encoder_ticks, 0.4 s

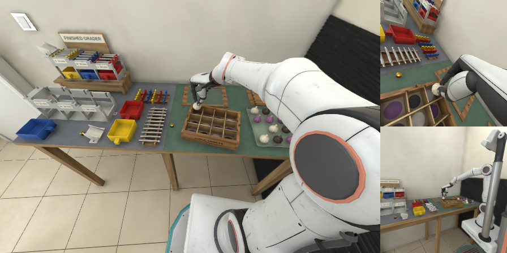R joints -14 0 112 22 38 -57, 591 221 129, 7 6 -100, 77 63 9, 0, tips 22 52 176, 23 79 178, 9 64 89, -15 61 80, -31 60 72. Torso joints 373. Base. Camera 17 169 614, 63 10 -77, 16 -99 0
1889,2053,3318,2303,2483,1396,0,22,52,176,23,79,178,9,64,89,-15,61,80,-31,60,72,373,0,0,2048

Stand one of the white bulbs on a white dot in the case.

1891,2055,3330,2321,2469,1382,0,22,63,173,25,67,174,9,64,89,-15,60,80,-31,60,72,373,0,0,2048
